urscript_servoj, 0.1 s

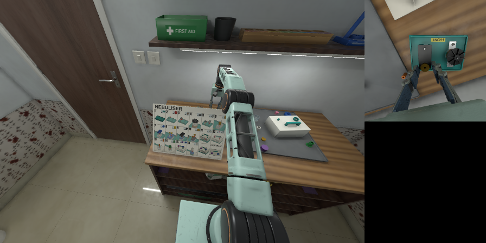R joints 1 70 3 31 -2 79 -171, 730 1 98, 0 1 -100, 14 99 1, 39. Torso joints 385. Base. Camera 0 146 683, 69 9 -72, 13 -99 0
servoj([0.0145, 1.2205, 0.0501, 0.5429, -0.0424, 1.3792, -2.9924])
rq_move(184)
set_torso([0.385])
set_base([0.000, 0.000, 0.0000])

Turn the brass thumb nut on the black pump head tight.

servoj([0.0729, 1.2216, 0.2685, 0.5583, -0.2505, 1.3806, -3.0113])
set_torso([0.384])
